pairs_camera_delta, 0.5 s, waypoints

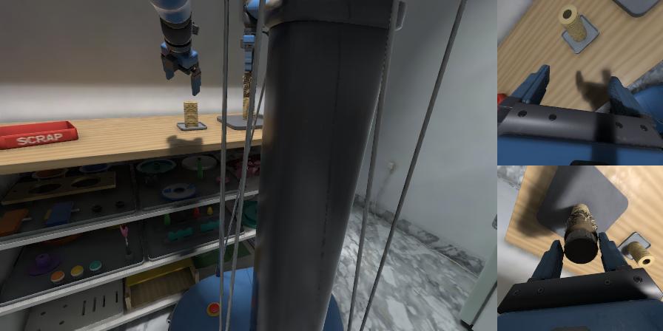R 9 -439 1054, -4 93 37, -29 35 -89, 58. L -211 -266 754, -16 46 87, 83 54 -13, 94. Base. Camera 996, 4 -93 -37

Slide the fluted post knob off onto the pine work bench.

R: position x=+0 y=+0 z=-1 rotation rx=-0.8 ry=+15.8 rz=+6.3 grip=-23 | L: position x=+0 y=+0 z=+0 | base forward=+0 left=+0 turn_left=+0.0
